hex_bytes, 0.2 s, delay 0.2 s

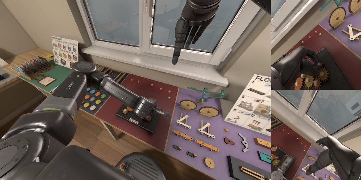R 137 142 299, 0 100 0, 40 0 92, 96, tips 15 -12 123, 21 106 124, 4 106 125, -13 107 122, -28 104 102. L 84 521 288, 0 100 0, -46 0 -89, 14, tips 16 -32 125, 24 -61 125, 6 -62 125, -10 -40 66, -22 -39 59. Camera 575, -2 74 67, 100 3 0

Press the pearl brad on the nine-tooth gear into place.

8008018008008008000008008008008008008008008008008008008008008008008007FF800800800800D90800800800800800800800800800800800800800800800
